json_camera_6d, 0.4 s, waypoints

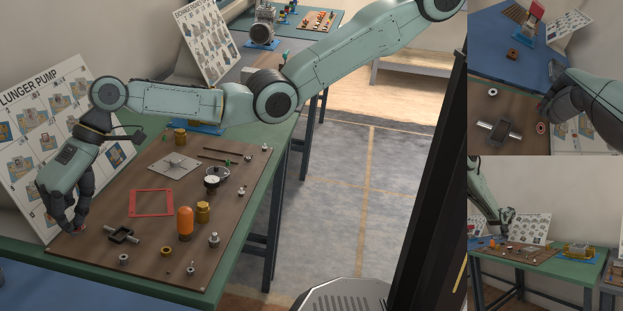R -317 132 966, -6 88 48, -59 36 -72, 0, tips 20 47 147, 22 68 149, 8 54 76, -14 51 68. Base. Camera 1458, 6 -88 -48
{"arm": {"position": [-0.317, 0.132, 0.966], "rotation": [0.803, 0.325, -0.499, -0.593, 0.358, -0.721], "gripper": 0.000, "thumb": [0.020, 0.047, 0.147], "index": [0.022, 0.068, 0.149], "middle": [0.008, 0.054, 0.076], "ring": [-0.014, 0.051, 0.068]}, "base": [0.000, 0.000, 0.000]}

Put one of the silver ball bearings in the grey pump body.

{"arm": {"position": [-0.310, 0.096, 0.983], "rotation": [0.809, 0.319, -0.494, -0.585, 0.362, -0.726], "gripper": 0.000, "thumb": [0.022, 0.063, 0.141], "index": [0.025, 0.052, 0.143], "middle": [0.008, 0.054, 0.076], "ring": [-0.014, 0.051, 0.069]}, "base": [0.001, 0.000, 0.000]}
